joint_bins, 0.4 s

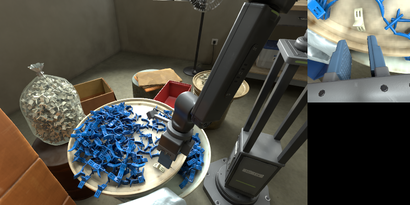R joints -54 70 89 -1 4 65, 338 381 671, 17 23 -96, -15 -95 -26, 27. Camera 257 641 1086, 34 -72 -61, -91 -42 -2

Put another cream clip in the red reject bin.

133 150 101 136 129 104 74
